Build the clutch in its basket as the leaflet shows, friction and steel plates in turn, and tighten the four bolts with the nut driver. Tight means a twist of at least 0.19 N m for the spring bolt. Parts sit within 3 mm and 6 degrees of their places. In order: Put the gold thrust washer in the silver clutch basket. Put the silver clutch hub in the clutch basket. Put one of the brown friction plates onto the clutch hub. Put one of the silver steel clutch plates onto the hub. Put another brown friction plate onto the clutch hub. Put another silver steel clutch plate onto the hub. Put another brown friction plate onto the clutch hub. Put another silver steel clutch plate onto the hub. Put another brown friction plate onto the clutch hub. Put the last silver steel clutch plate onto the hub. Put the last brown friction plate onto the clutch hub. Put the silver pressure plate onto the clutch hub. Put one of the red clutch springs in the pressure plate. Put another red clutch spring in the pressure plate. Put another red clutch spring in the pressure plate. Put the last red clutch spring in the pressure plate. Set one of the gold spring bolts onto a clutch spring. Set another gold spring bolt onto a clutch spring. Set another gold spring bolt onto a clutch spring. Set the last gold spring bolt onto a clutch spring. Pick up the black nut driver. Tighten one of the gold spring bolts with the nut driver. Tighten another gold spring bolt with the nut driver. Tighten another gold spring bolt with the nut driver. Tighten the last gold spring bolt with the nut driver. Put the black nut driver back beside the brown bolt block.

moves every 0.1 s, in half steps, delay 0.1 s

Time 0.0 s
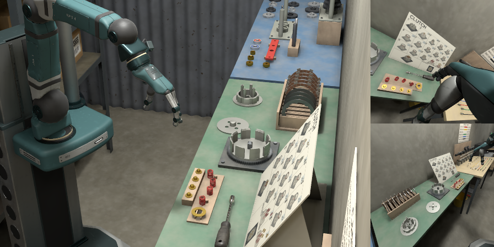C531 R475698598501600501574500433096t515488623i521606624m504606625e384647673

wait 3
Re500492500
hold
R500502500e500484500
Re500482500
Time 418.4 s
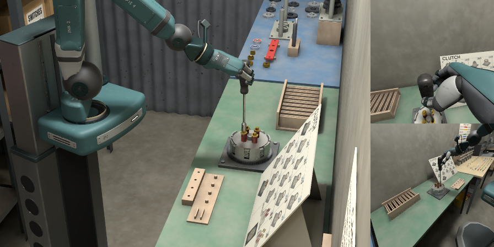C531 R533693640546573550573500432023t515527624i524565625m506565624e415604633

R500480500t503531488i498483494m499486494
R500480500
hold
hold
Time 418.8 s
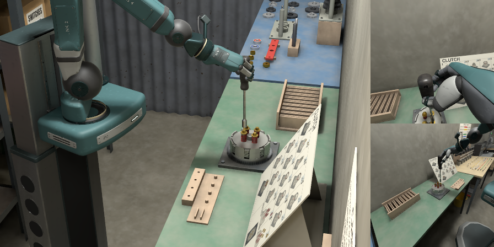C531 R534689640546573550573500432022t514527624i524565625m506565624e413604633

hold
R498502501
R498506501
R498510501
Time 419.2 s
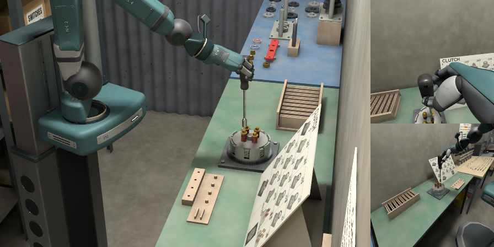C531 R533690640546573550573500432022t514527624i524565625m506565624e413604633

R498514501
R498516501
R498516501
hold
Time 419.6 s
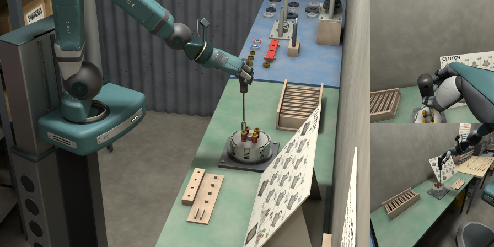C531 R533693641546573550573500432022t514527624i524565625m506565624e415604633

hold
R499502498
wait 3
R500502500497498503500t503524492i497487496m500489496
R502500501492494509500t503517495i498490497m500492497
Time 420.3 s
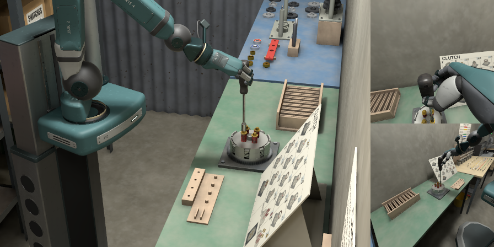C531 R533693640546573550573500432022t515527624i524565625m506565624e415604633

R507498502474478520500t502512497i498492498m500494498
R509496504459462531500t501509498i499494499m500496499
R510496505453452532500t500508498i499495499m500497499
R510496507452446528500t499506499i499496499m501498500
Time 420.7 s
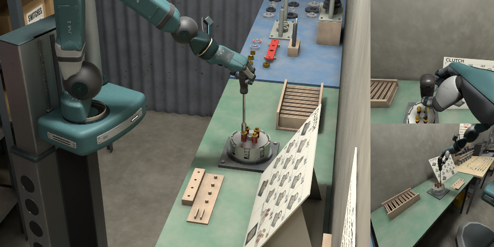C531 R533693641530586542583499444023t516526624i524565625m506564625e417604633

R509498508452442520500t499505499m501499500
R509498508454438515500t499504499i500497499
R505498509455438509500t500504499
R503498510455436503500m500500499
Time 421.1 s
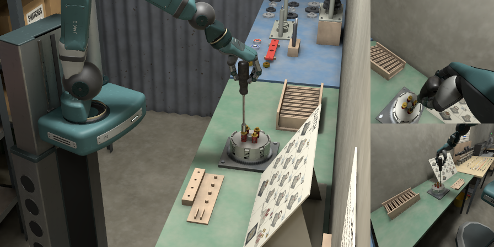C531 R534693641501599511599500487024t515525624i524565625m507565625e425605633

R501498510455436496500
R498500509456436492500t500503500
R496502509454438486500i499498500
R493504510455440482500
